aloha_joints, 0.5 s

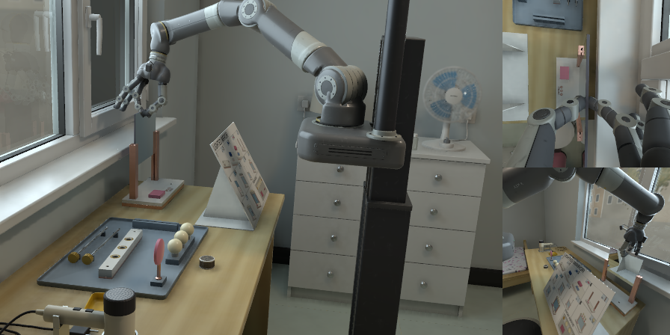R joints 39 56 19 54 -22 86 -53, 723 -285 310, 13 28 -95, 99 -3 13, 0, tips 0 -12 175, 30 94 176, 0 9 178, -30 94 176. Torso joints 833. Base. Camera 86 1724 653, 12 -96 -25, -99 -14 5
[0.674, 0.971, 0.328, 0.946, -0.388, 1.500, -0.918, 0.00, 0.000, -0.012, 0.175, 0.030, 0.094, 0.176, 0.000, 0.009, 0.178, -0.030, 0.094, 0.176, 0.833, 0.000, 0.000, 0.000]

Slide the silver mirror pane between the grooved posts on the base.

[0.682, 1.041, 0.327, 1.002, -0.344, 1.348, -0.888, 0.00, 0.000, 0.013, 0.161, 0.030, 0.094, 0.176, 0.000, -0.032, 0.151, -0.030, 0.095, 0.176, 0.833, 0.000, 0.000, 0.000]
